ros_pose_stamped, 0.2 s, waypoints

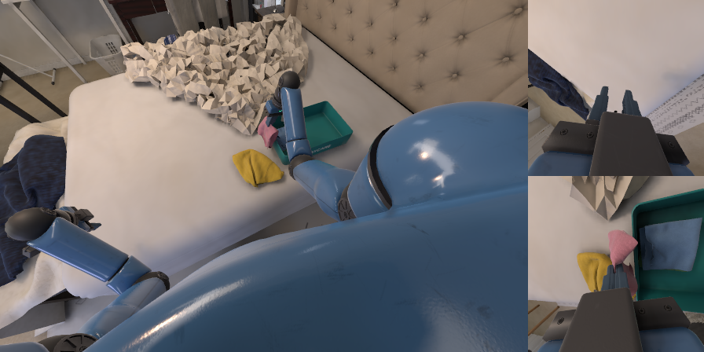R 627 -332 194, 19 24 -95, -2 -97 -25, 3. L 500 448 181, 34 15 -93, -88 -31 -37, 28. Base. Camera 88 -29 809, 42 -22 -88, -45 -89 0
right_pose: {position: {x: 0.6272, y: -0.3315, z: 0.1938}, orientation: {x: -0.988, y: 0.024, z: -0.094, w: 0.124}}
right_gripper: {position: 0.0032}
left_pose: {position: {x: 0.4995, y: 0.4483, z: 0.1805}, orientation: {x: -0.802, y: 0.566, z: -0.097, w: 0.163}}
left_gripper: {position: 0.0285}
base: {forward: 0.0000, left: 0.0000, turn_left: 0.000}

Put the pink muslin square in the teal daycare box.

right_pose: {position: {x: 0.6247, y: -0.3552, z: 0.1836}, orientation: {x: -0.986, y: 0.027, z: -0.084, w: 0.143}}
right_gripper: {position: 0.0000}
base: {forward: 0.0001, left: 0.0001, turn_left: 0.000}
